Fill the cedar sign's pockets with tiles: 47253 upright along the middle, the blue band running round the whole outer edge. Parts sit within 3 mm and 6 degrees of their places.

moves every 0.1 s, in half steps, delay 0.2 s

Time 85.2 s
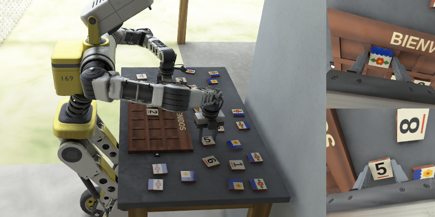C533 R554729540501600500597499522050e516646486 L512726617500600500508500400058e482677683

R500484500 L500482500
R498468502500502500500 L500466502
R485458507500514500500 L505464514
R469454513500530502500 L514472529500498500512
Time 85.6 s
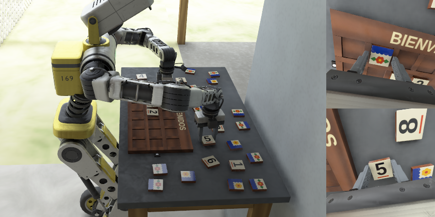C533 R554726541501600501598499522050e515644485 L512722617500600500508500400058e482676683

R450458522500546502500e492464497 L522478546500496500500
R433468528500560500500 L527482559500496500500
R419480535498574500500 L532486573500496500500e465472531
R410488540500582502500 L537492582500494500500e463474529
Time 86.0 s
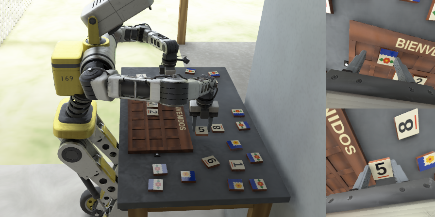C533 R543717545501600500599499488050e513637484 L516717627500600500510500401070e478671688

R406496542500586502500 L539498584500494500500e466480523
R406500542500588502500 L539500584500496500500
R406502542500588500500 L539502584500496498500
R408504540500586500500e512482547 L537506582500494498500
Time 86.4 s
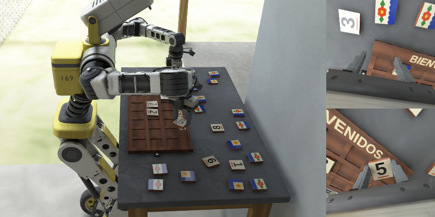C533 R523715554501600499572499431050e514632489 L524716645500600499514500401070e471667693

R419510535502576500500e512488551 L534512573502494500500
R431516530502564502500e512498547 L529518561502496500500
R450520522500550502500 L520520544
R467520515500534500500 L513518531500498498500
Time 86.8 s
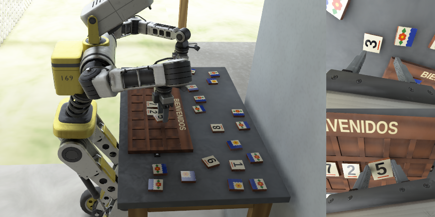C533 R505718562500600499523499403050e517629500 L532718662500600500518500402070e468666695

R483514509500518500500 L507512517
L502504504
R500500500
hold
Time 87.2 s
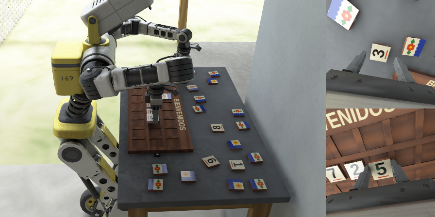C533 R500721564500600499507499400050e519631505 L534721666501600500519500402070e467666695

hold
R506502503
R510506503 L500502500
R508512503500498500500 L496514500500500502500
R502516500 L492528499
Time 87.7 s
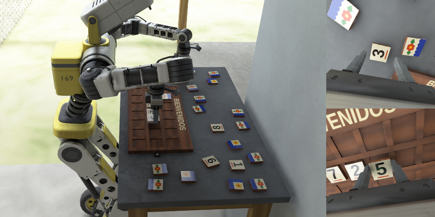C533 R501721565500600499507499400050e519631505 L534721666501600500519500402070e467666695

R500518500 L494532499
R500516500 L498530500
R500512500 L500520500
R500508500500500500510 L498512500500502500471
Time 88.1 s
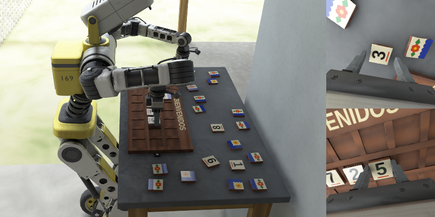C533 R501725565500600499508499400050e520634506 L533727666500600500519500402070e467668695

R500502500500500500508
hold
hold
R500500502 L502498500
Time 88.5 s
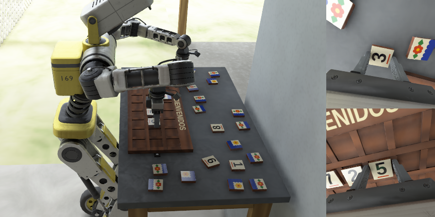C533 R501726565500600499508499400058e520634506 L532729666500600500518500402050e466669695

R500484502 L502484500
R502464498 L500468496
R515456485500500498500 L494452481502506500500
R531458471502500496512e478468452 L489444461502516500500
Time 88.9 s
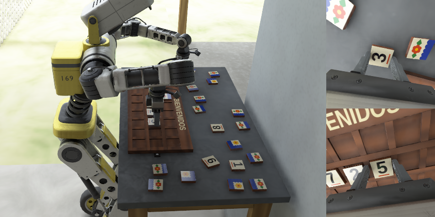C533 R502722565500600499508499400058e519632504 L533725665500600500518500402050e467668695

R548464452502500496500 L483450436500526500500
R566472439501500494500 L477462418500534502500
R579484427501500492500 L473476399500540502500e538500481
R587492419501500490500 L470488389500544500500e546504474
